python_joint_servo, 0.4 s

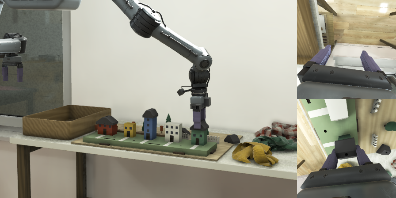R joints -32 46 23 67 -56 -26 127, 168 -656 119, 5 -3 -100, 100 0 5, 56. L joints -14 15 7 110 66 -108 -75, 299 420 239, -1 0 -100, 11 99 0, 94. Torso joints 703. Base. Camera -1746 -1240 517, 91 39 -15, 40 -92 1
right.servo_j([-0.550, 0.804, 0.408, 1.172, -0.982, -0.453, 2.220])
right.gripper.move(0.056)
left.servo_j([-0.251, 0.260, 0.118, 1.920, 1.159, -1.879, -1.310])
left.gripper.move(0.094)
torso.move(0.703)
base.move(0.000, 0.000, 0.000)

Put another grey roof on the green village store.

right.servo_j([-0.481, 0.827, 0.367, 1.094, -1.039, -0.454, 2.220])
right.gripper.move(0.046)
